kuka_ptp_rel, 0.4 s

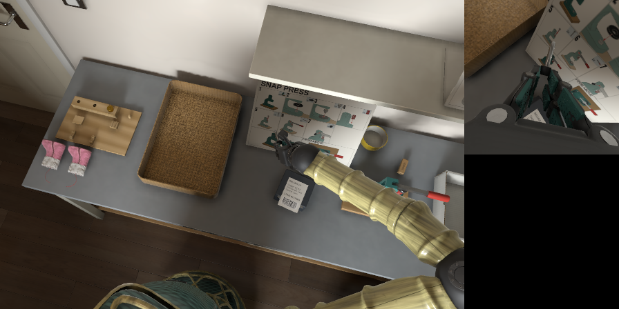R joints 156 45 13 128 94 26 37, 666 -285 210, 46 22 -86, 42 -91 -1, 16. Torso joints 630. Base. Camera 189 -151 1370, 35 3 -94, 11 -99 1

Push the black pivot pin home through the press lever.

PTP_REL {A1 -0.05, A2 -0.01, A3 -0.02, A4 0.00, A5 -0.08, A6 -0.04, A7 0.06}
GRIP(0.0)
SET_base({forward 0.0, left 0.0, turn_left -13.82})
